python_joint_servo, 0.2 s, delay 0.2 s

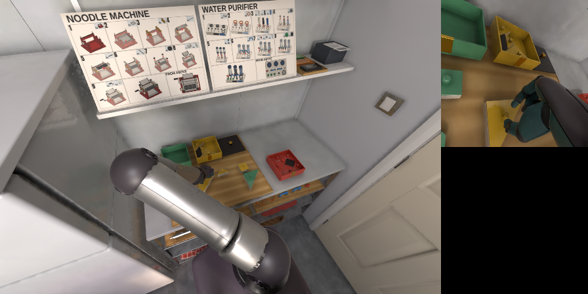R joints -46 63 -36 111 24 -5 43, 521 42 888, 0 0 -100, 81 -58 0, 12, tips 15 27 124, 15 66 125, 6 43 74, -10 40 66, -22 39 60. Torso joints 813. Base. Camera 17 128 1697, 63 -23 -74, -34 -94 0
arm.servo_j([-0.801, 1.094, -0.631, 1.946, 0.418, -0.090, 0.755])
arm.gripper.move(0.012)
arm.move_thumb(0.015, 0.027, 0.124)
arm.move_index(0.015, 0.066, 0.125)
arm.move_middle(0.006, 0.043, 0.074)
arm.move_ring(-0.010, 0.040, 0.066)
arm.move_little(-0.022, 0.039, 0.060)
torso.move(0.813)
base.move(0.000, 0.000, 0.000)

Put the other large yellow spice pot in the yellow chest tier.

arm.servo_j([-0.783, 1.144, -0.605, 1.924, 0.429, -0.120, 0.766])
arm.gripper.move(0.007)
arm.move_thumb(0.015, 0.031, 0.124)
arm.move_index(0.015, 0.062, 0.125)
arm.move_middle(0.006, 0.044, 0.073)
arm.move_ring(-0.010, 0.040, 0.065)
arm.move_little(-0.021, 0.039, 0.060)
